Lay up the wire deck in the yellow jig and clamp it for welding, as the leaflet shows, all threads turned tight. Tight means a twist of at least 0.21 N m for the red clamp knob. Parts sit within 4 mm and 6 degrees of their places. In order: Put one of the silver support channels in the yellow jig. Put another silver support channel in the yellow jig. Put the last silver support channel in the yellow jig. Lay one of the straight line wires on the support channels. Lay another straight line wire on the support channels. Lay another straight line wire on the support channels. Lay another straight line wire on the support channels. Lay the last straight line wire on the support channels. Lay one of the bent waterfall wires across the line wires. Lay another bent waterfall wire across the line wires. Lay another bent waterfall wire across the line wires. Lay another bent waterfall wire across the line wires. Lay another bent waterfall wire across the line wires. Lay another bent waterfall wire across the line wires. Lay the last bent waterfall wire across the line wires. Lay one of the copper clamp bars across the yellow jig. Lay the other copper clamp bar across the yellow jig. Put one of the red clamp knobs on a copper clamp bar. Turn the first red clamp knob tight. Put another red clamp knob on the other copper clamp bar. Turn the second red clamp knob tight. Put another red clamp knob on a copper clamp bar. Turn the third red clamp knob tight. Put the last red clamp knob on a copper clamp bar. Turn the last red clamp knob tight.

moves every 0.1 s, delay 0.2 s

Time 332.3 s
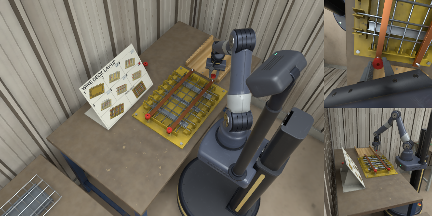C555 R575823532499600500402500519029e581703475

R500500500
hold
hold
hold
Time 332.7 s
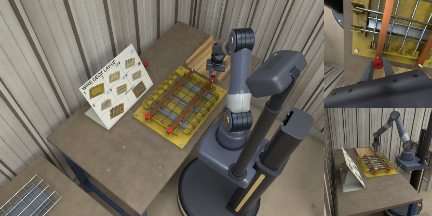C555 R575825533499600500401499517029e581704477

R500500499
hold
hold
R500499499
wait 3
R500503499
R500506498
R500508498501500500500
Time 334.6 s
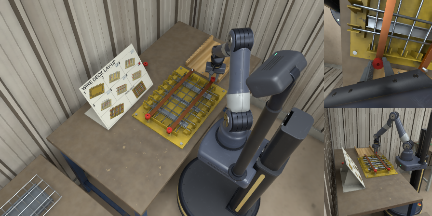C555 R575830532500600501401499517029e581706479

R499501499500554500500
R499501500500556500500
R499501500500556500500
R499501500500556500500
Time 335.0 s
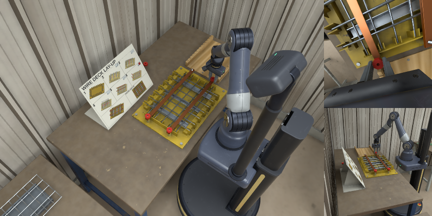C555 R575830532500600501434499575029e580706479

R499501500500556500500
R499501500500557500500
R500501500500557500500
R500501500500557500500
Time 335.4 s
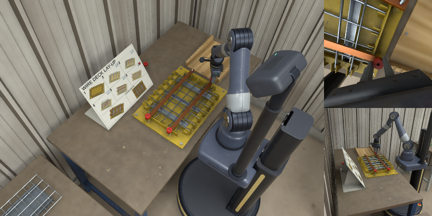C555 R575830533500600501512499599029e580706480

R500501500500556500500
R500501499500556501500
R500501499500556501500
R500501499500556500500
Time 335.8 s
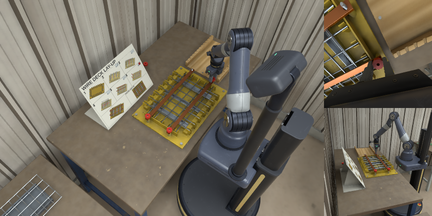C555 R575830533500600501583499556029e580706480

R500501499500557500500
R500501499500556500500
R500501499500556500500
R500501499500556500500
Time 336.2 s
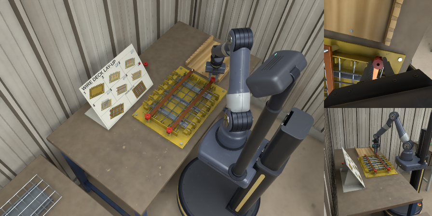C555 R575830533500600501597500475029e580706480

R500501499500556500500
R500501499500556500500
R500501499500556500500
R499501499500556500500
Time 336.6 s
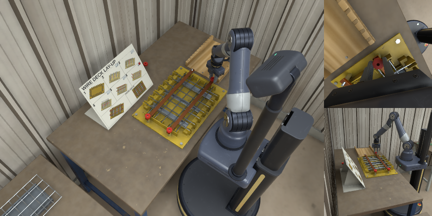C555 R576830533500600501546501411029e581706480

R499501499500556500500
R499501499500557500500
R499501499500556500500
R499501499500547500500
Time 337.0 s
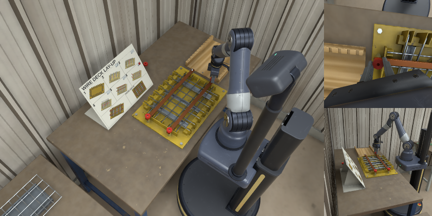C555 R576830533500600501465501406029e581706480

R499501499500538500500
R499501499500527500500
R499501499500515500510
R499501499500507500500
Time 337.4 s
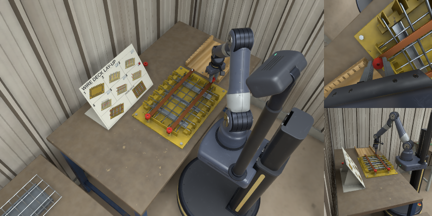C555 R576830532500600501412500453029e581706480

hold
R501500500500501500500
hold
hold
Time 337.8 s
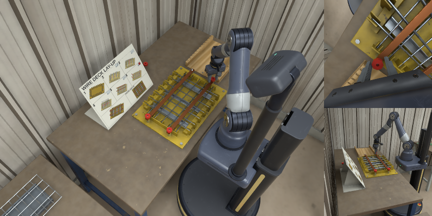C555 R575830532500600501406500465039e580706480

hold
R500499500500481500500
R500499501500461500500
R500499501500450500500
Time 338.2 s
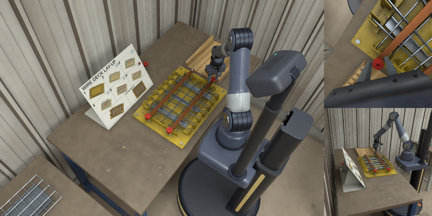C555 R575830532500600501407500463039e581706480

R501500500500444500500
R501500500500443500500
R500500500500442500500
R500499499500443500500
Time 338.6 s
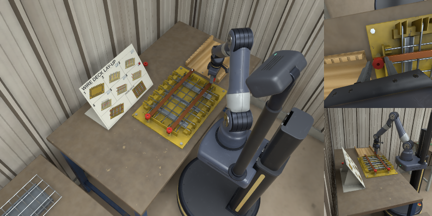C555 R576830533500600501461501408039e581706480

R500499499500442500500
R500500500500442500500
R500500500500443500500
R500500499500442500500
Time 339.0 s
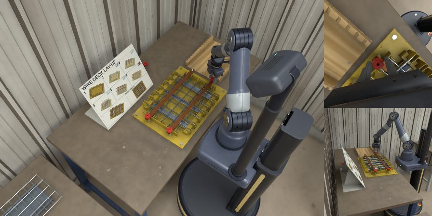C555 R576830533500600501545501411039e580706480

R500499499500442500500
R500499500500443500500
R501500500500442500500
R501500499500442500500
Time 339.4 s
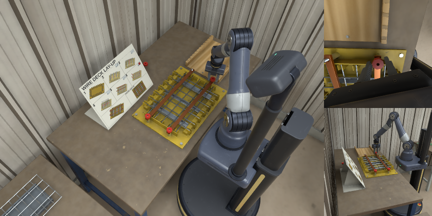C555 R575830533500600501597500477039e580706480

R500500499499442500500
R500499500500442500500
R500499500500443500500
R500500499500442500500
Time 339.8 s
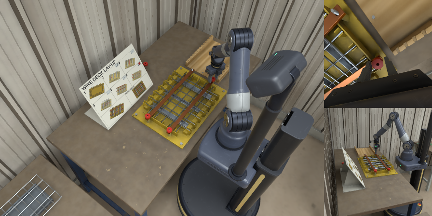C555 R576830533500600501579500561039e581706480

R500500499500443500500
R500500499500443500500
R500499500500443500500
R500499500500443500500
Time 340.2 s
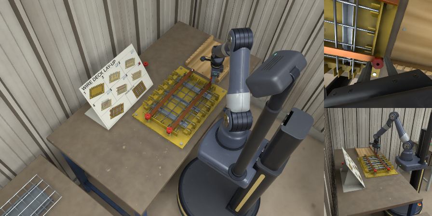C555 R576830533500600501504499600039e581706480

R500500500500443500500
R500500499501447500500
R501500499501454500461
R501499499500472500500
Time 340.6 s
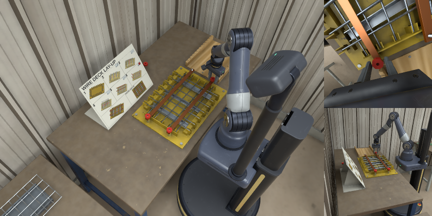C555 R575830533500600501427500568039e581706480

R500499500500490500500
hold
hold
hold
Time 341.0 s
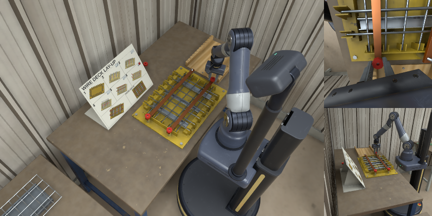C555 R575830533500600501408499539029e581706480

R500499499500520500500
R500499499500540500500
R500500499500550500500
R500500500500555500500
R500499500500556500500
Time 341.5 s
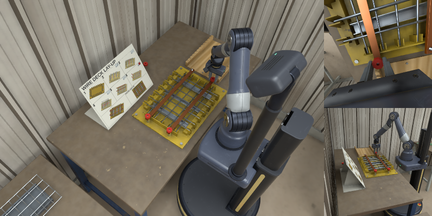C555 R575830533500600501423499564029e580706480

R500499500500558500500
R500499500500558500500
R500499500500557500500
R500499500500558500500
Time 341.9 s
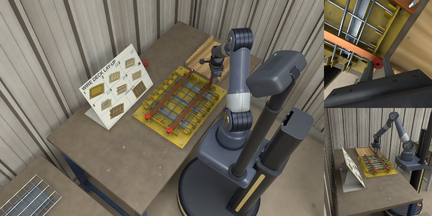C555 R576830533500600501498499600029e580706480

R500499500500558500500
R500499500500558500500
R500499500500558500500
R500499500500558500500
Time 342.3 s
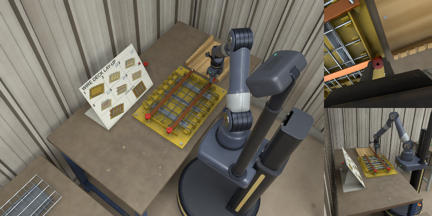C555 R575830533500600501575500566029e581706480

R500499500500559500500
R501500500500557500500
R501500500500558500500
R501500500500557500500
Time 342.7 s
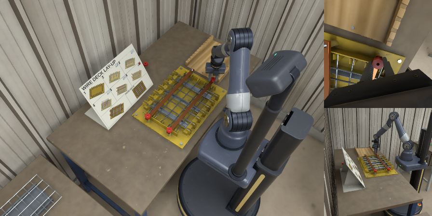C555 R575830533499600501599501484029e581706480

R501500500500558500500
R501500500500557499500
R501500500500557499500
R501499500500558500500
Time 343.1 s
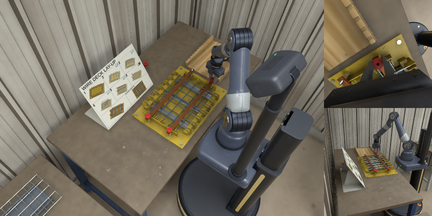C555 R575831533499600501551501414029e581706480

R501499500500558500500
R501499500500558500500
R501499500500556500500
R501499500500549500500
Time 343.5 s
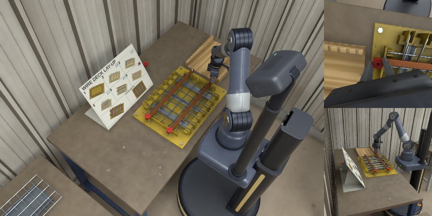C555 R575831533500600501466501406029e581706480

R501499500500539500500
R501499499500526500500
R501499499500515500510
R501499499500507500509
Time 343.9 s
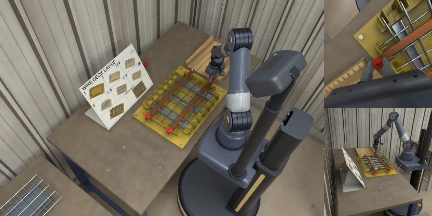C555 R575831533500600501412500453029e581706480

hold
R500500499
hold
hold
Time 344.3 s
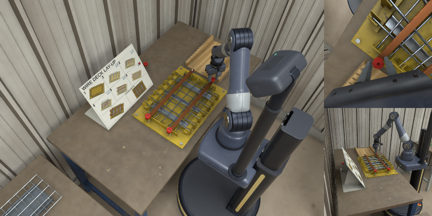C555 R576831533500600501406500466038e581706480

hold
R500500499500481500500
R499500499500461500500
R499500499500450500500
R500499500500445500500
R500499500500443500500
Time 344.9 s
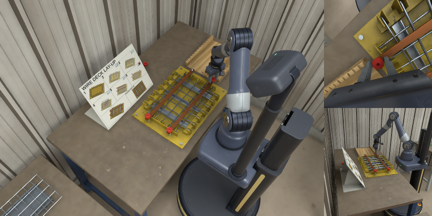C555 R575831533500600501420500441038e580706480

R500500499500442500500
R500500499500441500500
R500500500500442500500
R500499500500443500500
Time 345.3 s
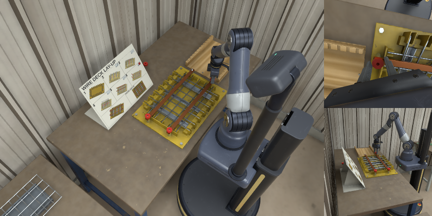C555 R575831533500600501492501400038e580706480

R501499499500443500500
R501499499500442500500
R500500500500442500500
R500500500500441500500
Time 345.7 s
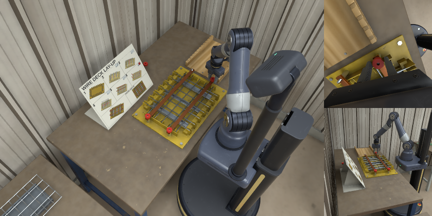C555 R575831533500600501572501430038e580706480

R500500499500442500500
R500499499500443500500
R500499500500442500500
R500500500500441500500
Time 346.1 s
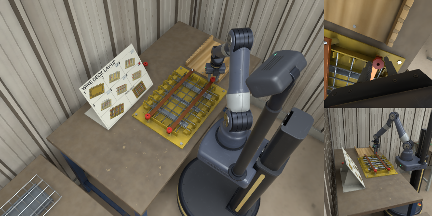C555 R575831533499600501599500511038e580706480

R500500499500442500500
R500500499500442500500
R500499500500442500500
R501499500501442500500
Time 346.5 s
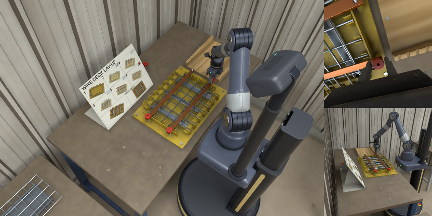C555 R575831533499600501555500583038e580706480

R501500500501443500500
R500500499500443500500
R500500499500443500500
R500499500500447500500
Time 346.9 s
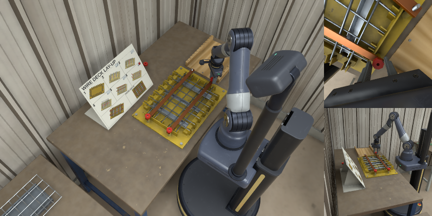C555 R575831533500600501470499595038e581706480

R500499500500453500462
R500500499500472500500
R500500499
hold
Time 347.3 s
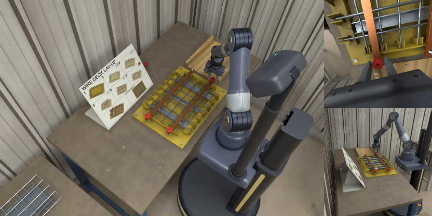C555 R575831533500600501411499545032e580706480

R500500500500500500500
hold
hold
R500500500501519500500
R500500500501539500500
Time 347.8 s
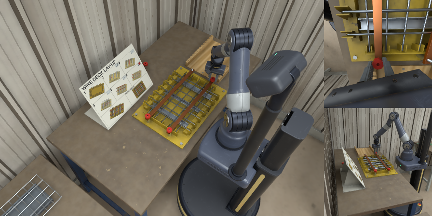C555 R575831533500600500407500538029e580706480

R500500500500550500500
R500500500500555500500
R500500500500558500500
R500500500500558500500
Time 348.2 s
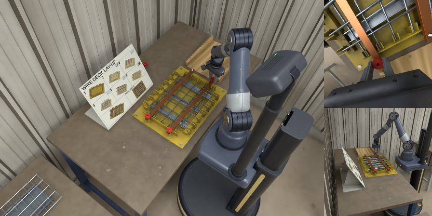C555 R575831533500600500444499583029e580706480

R500500500500558500500
R500500499500558500500
R500500499500557500500
R500500499500558500500
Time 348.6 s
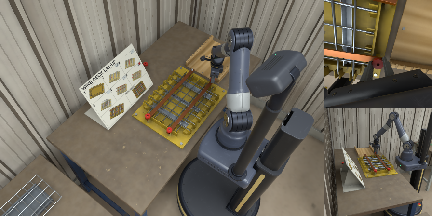C555 R575831533499600501529500596029e581707480

R500500499500559500500
R500500499500558500500
R500500499500558500500
R500500499500557500500
